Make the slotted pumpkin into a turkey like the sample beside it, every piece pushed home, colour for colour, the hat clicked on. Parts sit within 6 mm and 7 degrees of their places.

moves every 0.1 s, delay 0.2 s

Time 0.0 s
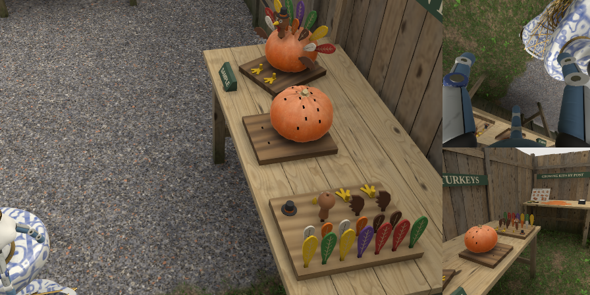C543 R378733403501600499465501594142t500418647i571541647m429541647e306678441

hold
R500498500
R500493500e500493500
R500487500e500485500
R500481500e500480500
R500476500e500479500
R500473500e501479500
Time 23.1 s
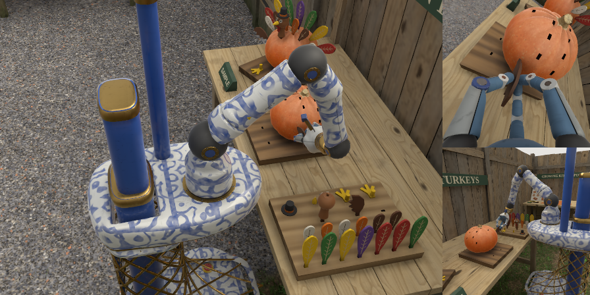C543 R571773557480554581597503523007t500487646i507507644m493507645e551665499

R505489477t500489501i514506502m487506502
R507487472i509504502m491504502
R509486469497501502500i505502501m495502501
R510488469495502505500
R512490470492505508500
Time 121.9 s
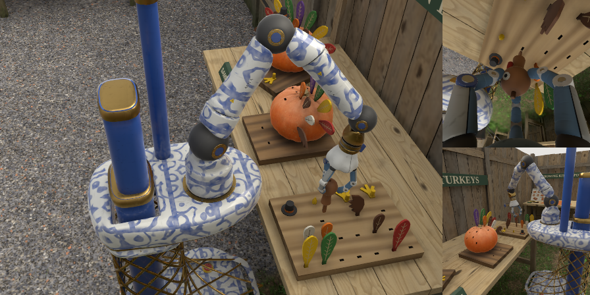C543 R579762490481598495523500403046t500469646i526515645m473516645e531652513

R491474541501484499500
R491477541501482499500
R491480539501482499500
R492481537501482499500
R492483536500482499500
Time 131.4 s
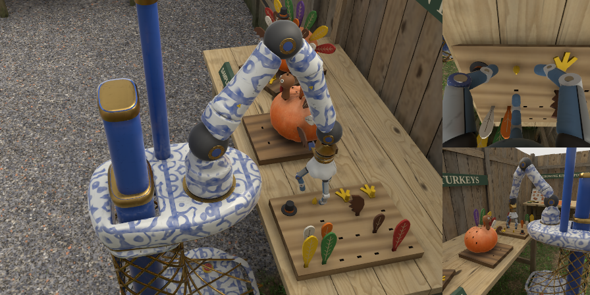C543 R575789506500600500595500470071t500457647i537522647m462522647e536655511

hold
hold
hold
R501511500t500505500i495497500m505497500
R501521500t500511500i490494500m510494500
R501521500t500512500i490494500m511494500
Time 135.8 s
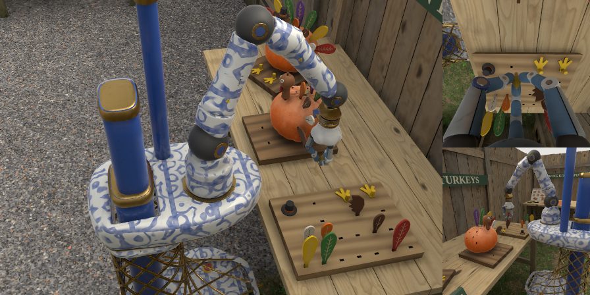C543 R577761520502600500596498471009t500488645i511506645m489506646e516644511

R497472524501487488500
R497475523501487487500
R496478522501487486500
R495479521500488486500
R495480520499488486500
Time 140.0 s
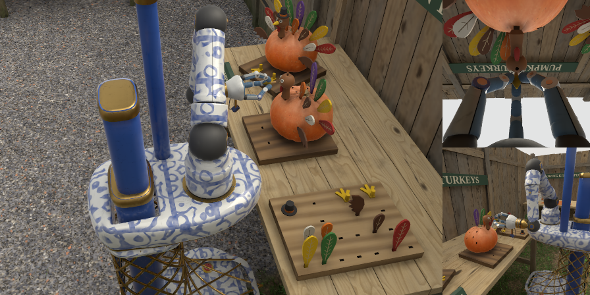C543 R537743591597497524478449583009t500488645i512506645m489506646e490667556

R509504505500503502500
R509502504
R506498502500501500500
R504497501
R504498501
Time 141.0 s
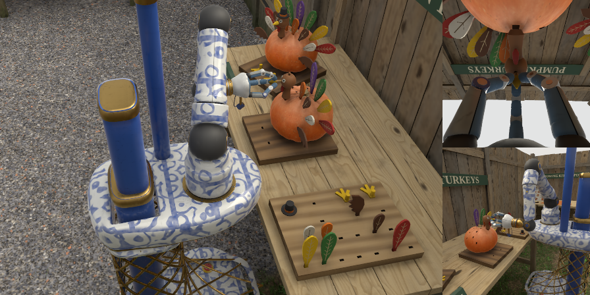C543 R542742593598498520482448584009t500488645i512506645m489506646e492667556

hold
Rt501522487i473485480m526484481
hold
hold
R498500499
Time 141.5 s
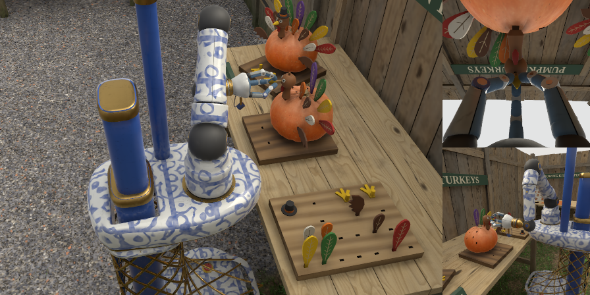C543 R543742594598498520482449584009t500488645i511507645m489506646e493667556

R492500498
R489500497
R489499497
R492499499t501521487i474485481m525485481
hold
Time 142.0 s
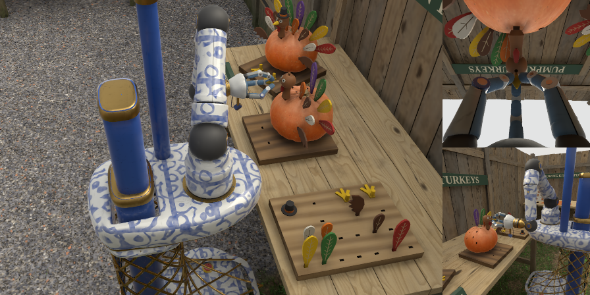C543 R539743593598498520482449584009t500488645i511507645m489506646e491667556

R499500500
hold
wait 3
R506503499500497501500
R510505499499495501500
R509502500500497501500
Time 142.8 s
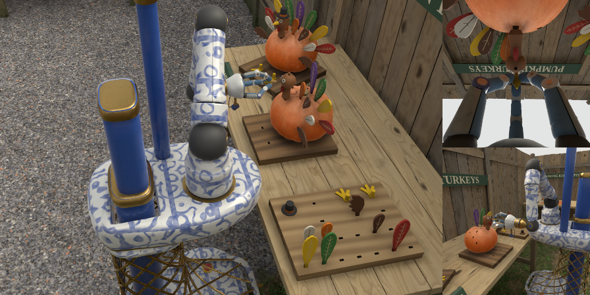C543 R538742593598498520482448584009t500488645i511507645m489506646e490667556

R506499501
R505497501
R504497500
R504497500
R504498501
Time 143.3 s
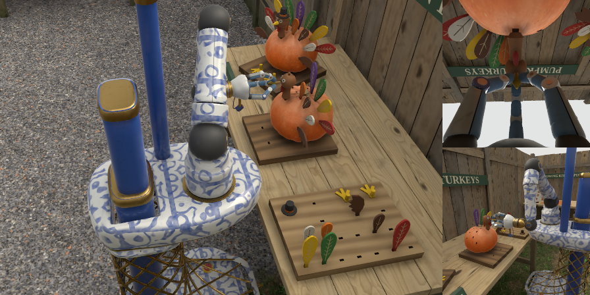C543 R542743593597500524479448583009t500488645i511507645m489506646e492666555

R504499501
R504500501
R503500501
R501500500
hold
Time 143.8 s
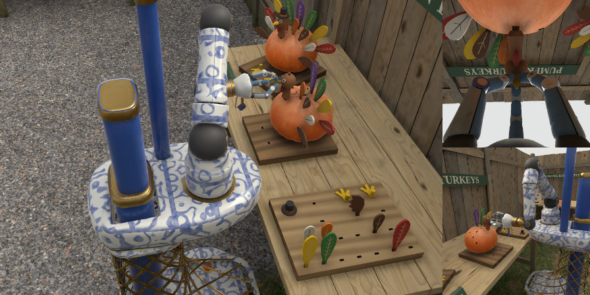C543 R544743593597500524479448583009t500488645i511507645m489506646e493666555

hold
R500500500
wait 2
R503499501
R507499501499500501500
R509499502499500502500
R508499502
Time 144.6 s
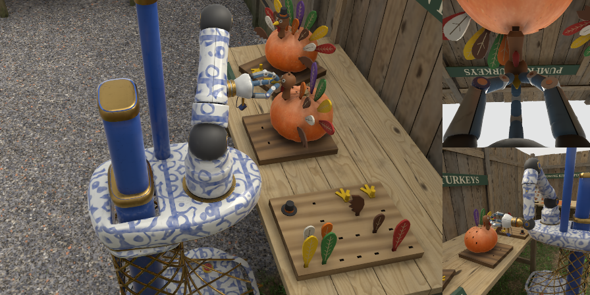C543 R545743593597500524479448583009t500488645i511507645m489506646e494666555

R505499501500500501500
hold
hold
hold
hold
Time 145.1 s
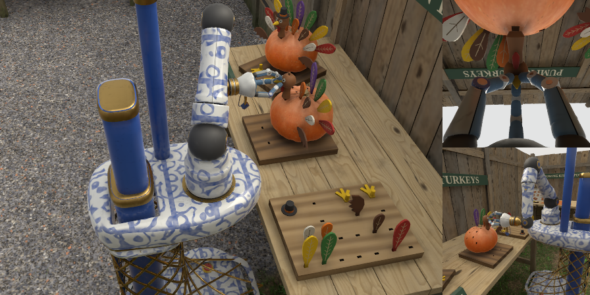C543 R547742594597502525480449583009t500488645i512506645m489506646e495664553

R503499500t501511494i486492492m514492492
R502499500t500499500i499500500m501500500
Ri501500500m499500500
R503500500t500499500i501501500m499501500
Rt500499499i501501499m498501499
R499500499t500498500i502501500m498501500
R491500497t500491500i508505500m492505500
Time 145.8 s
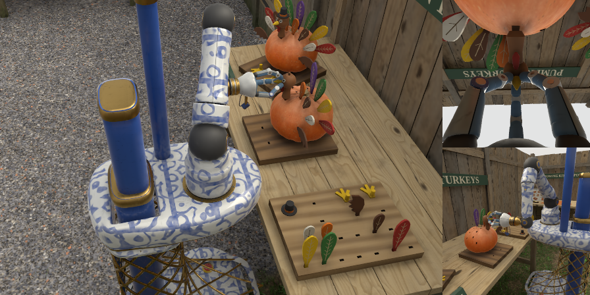C543 R547742594597502525480449583014t500485646i514508646m487507646e495664553

R482499495t500487501i512507501m489507501
R475497493i509505501
R474494491501500501500
R480487488503501503500
R490479484506503506500m499501500
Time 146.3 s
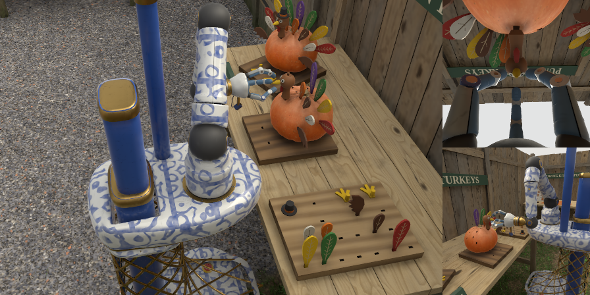C543 R539742592597503525480448583039t500472646i524514646m477513646e492664553

R502474481510505509500
R512472480512506511500m499500500
R520474480512506512500
R524478481512506512500
R525482483512508512500
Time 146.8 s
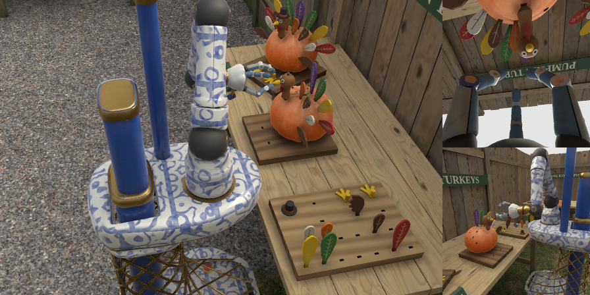C543 R538729582597514520494434575041t500471646i525514647m475514647e491651537

R525485485513508511500
R526488485513508511500
R527491485512509511500
R526493486511509510500
R525495486512510510500
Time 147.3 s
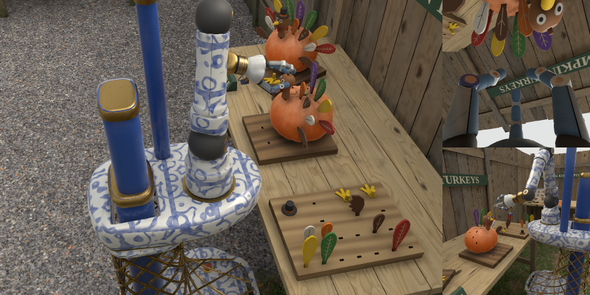C543 R553721573594531512520419556041t500471646i525514647m475514647e493641514

R525497486512510510500
R525498487511510510500
R525499488511511510500
R524501488511512509500
R524503488510512509500
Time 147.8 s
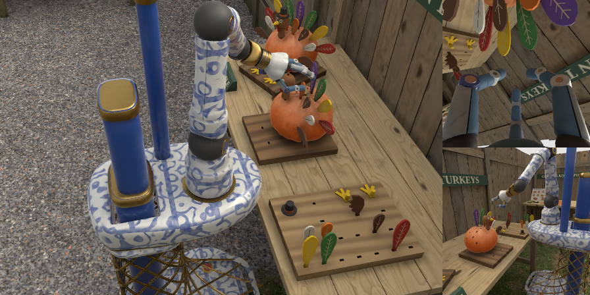C543 R567720565588548503545416531041t500471646i525514647m475514647e493639504

R524504488510512509500
R523505488510513508500
R522506488510513508500
R522508488509513508500
R522508488509514507500
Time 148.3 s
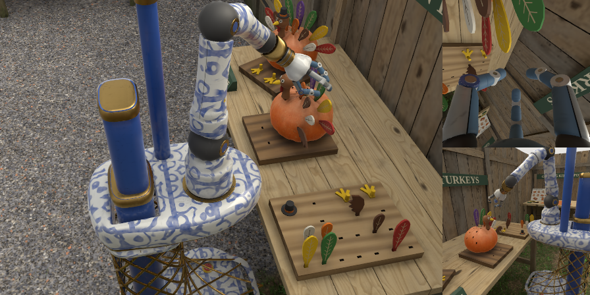C543 R580723558578562494562422502041t500471646i525514647m475514647e495639504

R522509489509515507500
R522510489508515507500
R521511489507515507500
R520512488507515506500
R519513489507515506500
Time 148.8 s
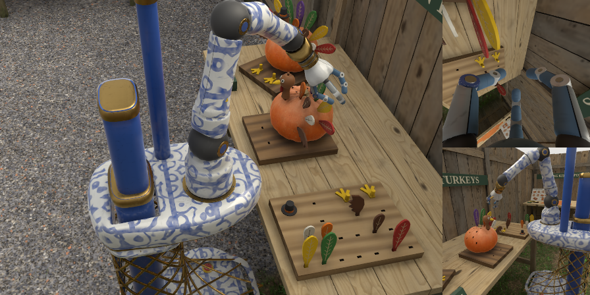C543 R592728551565574485569433472041t500471646i525514647m475514647e502641508

R519514489507516506500
R520515489506516505500
R519516489505516505500
R518516489505517505500
R518517488505517505500
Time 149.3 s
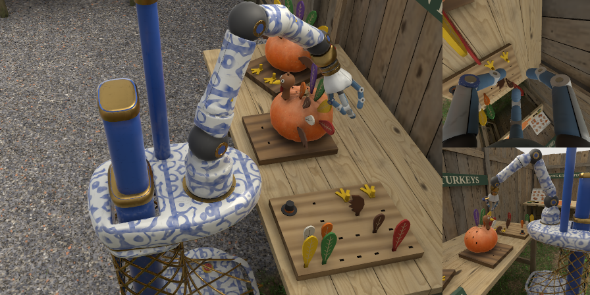C543 R602736545551583477563446444041t500471646i525514647m475514647e513645515

R518518488504517505500
R517520488503517505500
R517521488503517504500
R517522488502517504500
R516523488502518504500
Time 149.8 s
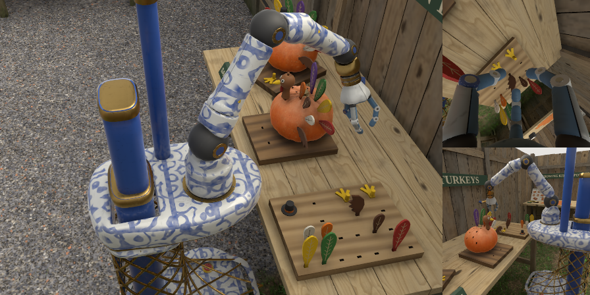C543 R611747538533590470545457422041t500471646i525514647m475514647e527653520

R515525488501518503500
R515527486501517503500
R515528486500517503500
R513531485499518503500
R512533485499518503500
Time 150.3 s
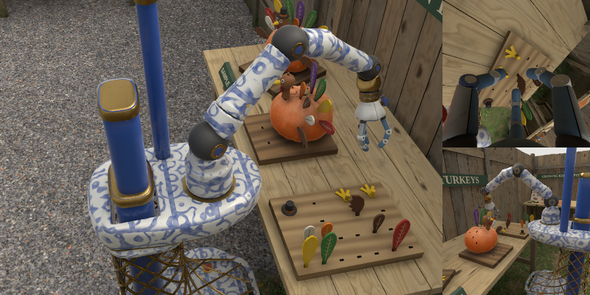C543 R620761531515592464519462410041t500471646i525514647m475514647e542665525

R510535484499516502500
R508535484499514502500
R505529487499509501500
R503522490499504500500
R501514493
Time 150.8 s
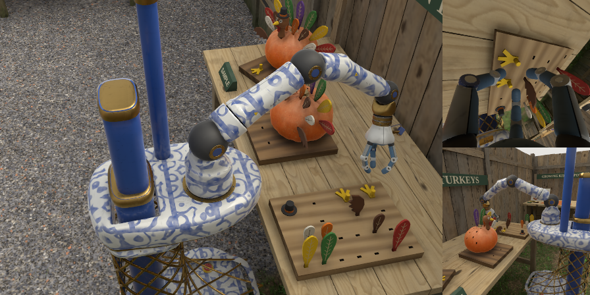C543 R625780523498592460493460409041t500471646i525514647m475514647e556684526

R500509496500500500500
R500508497
R500507497
R500504498
R500501499
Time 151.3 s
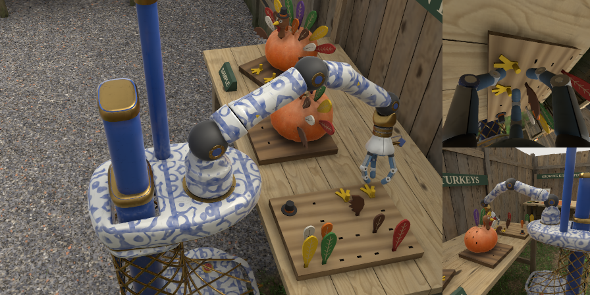C543 R625787520497591460491460409041t500471646i525514647m475514647e559689526

hold
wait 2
R499509495t500505500i495497500m505497500
R499518489t500511500i490495500m510495500
R499520489t500512500i489494500m511494500
R499517492t500512500i489494500m511494500
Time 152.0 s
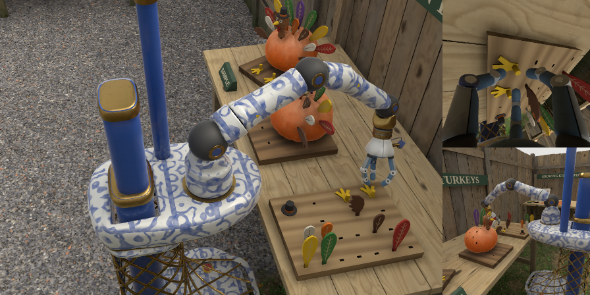C543 R625789519497591460491460409039t500472646i524514647m476514647e560690525

R499509496t500503499i495497498m505497498
Rt500513494i483490490m517490490
Rt500503499i496497498m504497498
R500500500t500512495i486492492m514492492
Rt500521488i474485482m526485482
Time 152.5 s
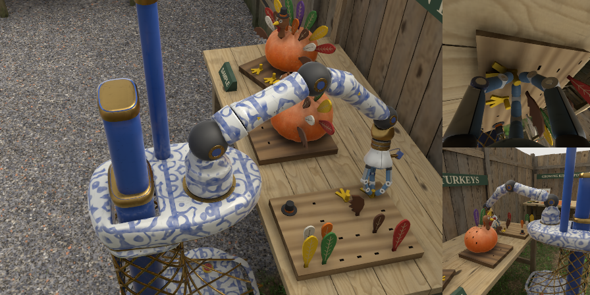C543 R625796515497591460491460409011t500486645i511506645m488506645e561693525

R500499499t500527483i467481473m532482473
R500496499t500525484i469482475m530483475
R500491499t500523485i471484476m529484477
R499484499t500522486i472484478m528485478
R500480500t500521487i473485479m527485479
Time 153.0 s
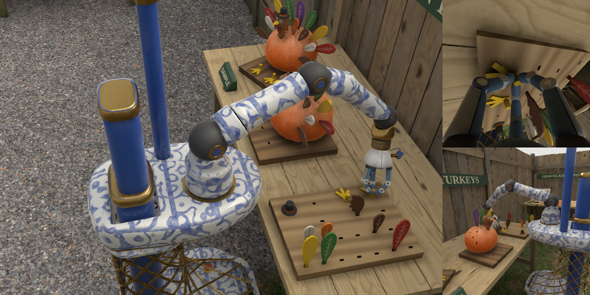C543 R625795515497592460491460409008t500488645i510506646m489506645e561693524

R500480500m527485480
R500483500t500520488i474485480
R500490500m526485481
hold
hold
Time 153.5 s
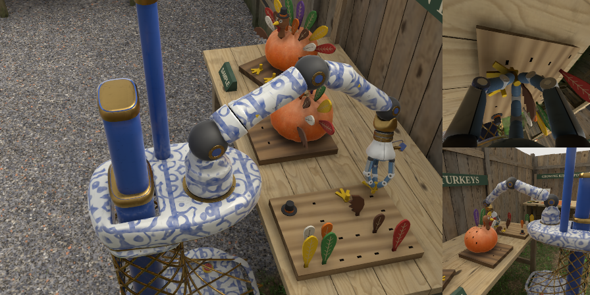C543 R625787515497592460491460409008t500488645i510506646m489506645e559687524

hold
hold
R498490500
R494479499
R487468500501497499500
R480462502503494499500i475486481m525486482
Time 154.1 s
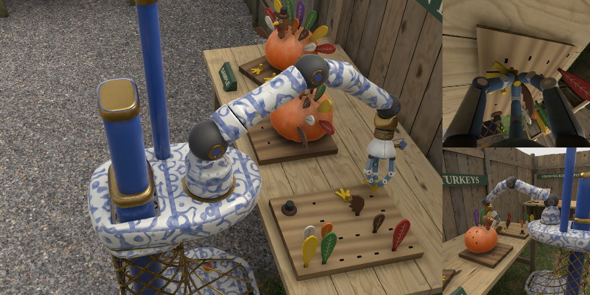C543 R625784515497591460491460409008t500488645i510506646m489506645e558686524

R471461507504491500500
R465463512504488500500
R461469518504486500500
R458476523504485501500
R457482527503483501500
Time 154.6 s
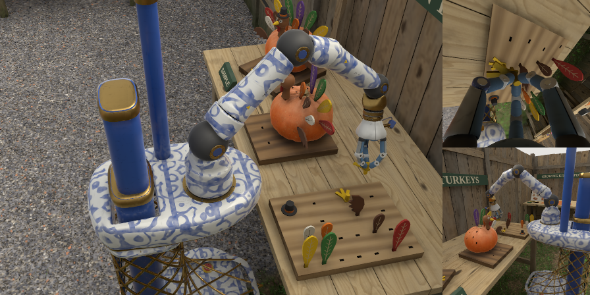C543 R614767517503593464501464407008t500488645i510506646m489506645e543664521

R456486529503483501500
R456490530503482501500
R457494531503482501500
R458497532503482501500
R458498532502482500500
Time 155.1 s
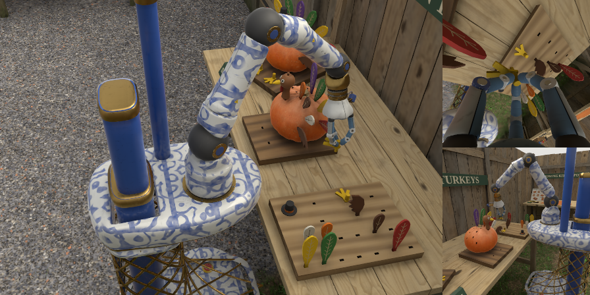C543 R589755533514595474533470410008t500488645i510506646m489506645e522649517

R458500532501482500500
R459502533501482500500
R459504534501482500500
R460505534501482500500
R460506534500482500500
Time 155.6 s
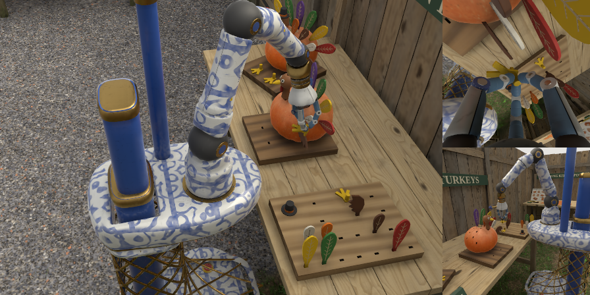C543 R566755551523596483562472426008t500488645i510506646m489506645e509644515

R461507535500482499500
R463509536500483499500
R465512537499483499500e500507519
R468515539499483499500
R472518540498483499500
